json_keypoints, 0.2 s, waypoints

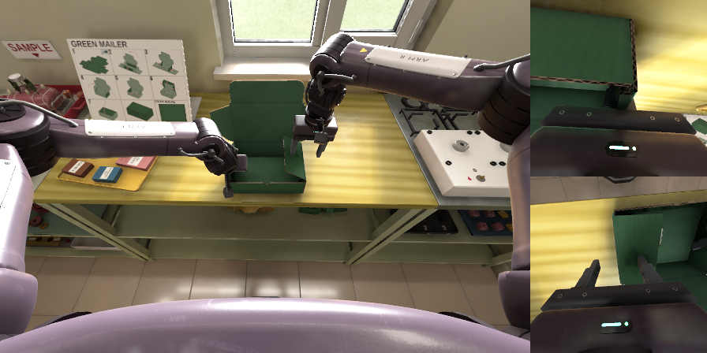R 566 -125 978, 1 7 -100, 1 100 7, 69. L 584 109 887, 55 0 -84, 0 100 0, 9. Base. Head 0 54. Camera 128 -1 1467, 58 0 -82, 0 -100 0
{"right": {"points": [564.8, -133.0, 1097.8, 565.3, -169.0, 974.9, 565.9, -80.0, 981.2]}, "left": {"points": [517.9, 109.0, 986.7, 583.8, 123.5, 886.5, 583.9, 94.6, 886.6]}, "base": [0.0, 0.0, 0.000], "head": [0.000, 0.951]}

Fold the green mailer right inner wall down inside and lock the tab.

{"right": {"points": [565.3, -113.1, 1076.9, 565.6, -156.3, 956.0, 566.3, -65.3, 957.7]}, "left": {"points": [514.0, 108.0, 978.2, 582.7, 118.5, 879.8, 582.8, 98.5, 879.8]}, "base": [-0.1, 0.1, 0.001]}
